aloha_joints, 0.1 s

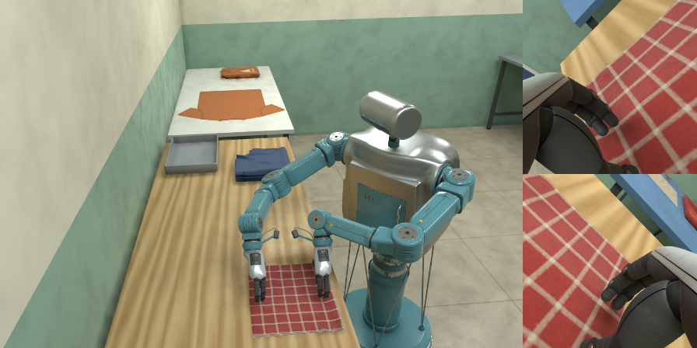R joints 81 20 -64 56 77 -58 -22, 681 -104 33, 1 2 -100, 65 76 2, 46, tips 15 16 125, 21 77 126, 4 78 126. L joints 87 3 -89 85 46 -113 126, 531 25 31, 0 0 -100, -65 -76 0, 47, tips 15 -16 124, 21 -78 125, 4 -78 125. Torso joints 218. Base. Camera 1413 667 1018, -62 -63 -46, -71 71 -2
[1.518, 0.051, -1.550, 1.489, 0.800, -1.972, 2.203, 0.49, 0.015, -0.016, 0.124, 0.021, -0.078, 0.125, 0.004, -0.078, 0.125, 1.414, 0.348, -1.123, 0.983, 1.351, -1.004, -0.387, 0.48, 0.015, 0.016, 0.125, 0.021, 0.077, 0.126, 0.004, 0.078, 0.126, 0.218, 0.000, 0.000, 0.000]

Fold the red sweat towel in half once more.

[1.534, 0.050, -1.600, 1.479, 0.831, -1.931, 2.231, 0.49, 0.015, -0.016, 0.124, 0.021, -0.078, 0.125, 0.004, -0.078, 0.125, 1.400, 0.342, -1.125, 0.969, 1.349, -0.989, -0.400, 0.49, 0.015, 0.015, 0.124, 0.021, 0.077, 0.126, 0.004, 0.078, 0.126, 0.219, 0.000, 0.000, 0.000]
